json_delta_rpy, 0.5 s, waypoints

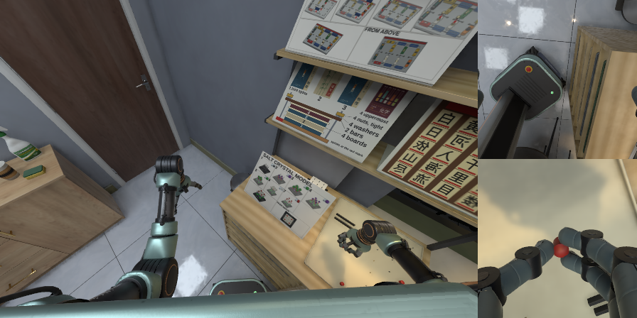R 288 -507 871, 0 0 -100, 95 32 0, 4, tips 0 -11 146, 12 9 146, -12 10 146. L 475 213 1046, 0 0 -100, 73 -68 0, 126, tips 0 75 145, 12 -74 147, -12 -74 147. Base. Camera 130 -5 1700, 65 -3 -76, -4 -100 0

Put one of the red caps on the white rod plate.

{"right": {"position": {"x": 88.3, "y": -29.7, "z": 13.5}, "rotation": {"roll": -0.5, "pitch": 0.1, "yaw": -0.5}, "grip": 0.00, "thumb": {"thumb_x": 0.0, "thumb_y": 4.0, "thumb_z": -2.0}, "index": {"index_x": 0.0, "index_y": -3.7, "index_z": -1.5}, "middle": {"middle_x": 0.0, "middle_y": -3.6, "middle_z": -1.4}}, "left": {"position": {"x": 0.2, "y": -0.2, "z": -6.8}}, "base": {"forward": -0.1, "left": -0.1, "turn_left": 0.0}}
